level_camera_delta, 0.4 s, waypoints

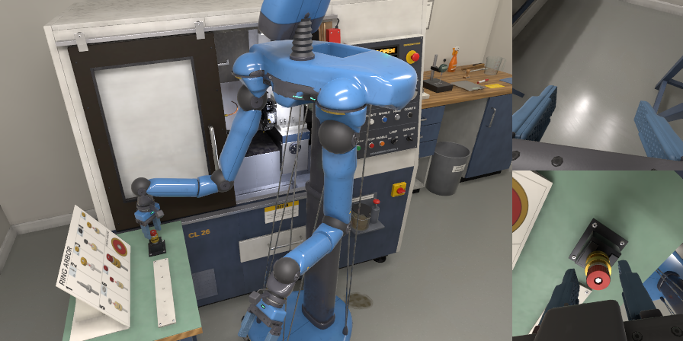R -475 973 1157, 0 100 0, 49 0 87, 50. L -51 942 621, -46 72 -52, -57 21 80, 94. Base. Camera 1068, -2 52 86, 100 5 0

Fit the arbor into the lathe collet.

R500501500500411503500 L500500500
